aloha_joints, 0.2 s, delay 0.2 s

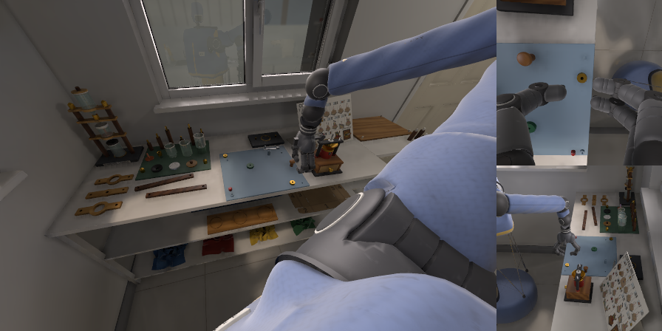R joints 17 117 -29 132 -65 12 -25, 403 -612 120, 0 -1 -100, -86 51 0, 35, tips 0 -30 158, 15 28 160, -15 28 160. Torso joints 585. Base. Camera 116 -62 628, 57 -48 -66, -65 -76 0
[0.289, 2.046, -0.511, 2.311, -1.135, 0.201, -0.436, 0.23, 0.000, -0.030, 0.158, 0.015, 0.028, 0.160, -0.015, 0.028, 0.160, 0.585, 0.000, 0.000, 0.000]

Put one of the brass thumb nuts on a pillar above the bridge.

[0.225, 1.946, -0.534, 2.324, -1.116, 0.069, -0.405, 0.23, 0.000, -0.030, 0.159, 0.015, 0.029, 0.160, -0.015, 0.028, 0.160, 0.585, 0.000, 0.000, 0.000]
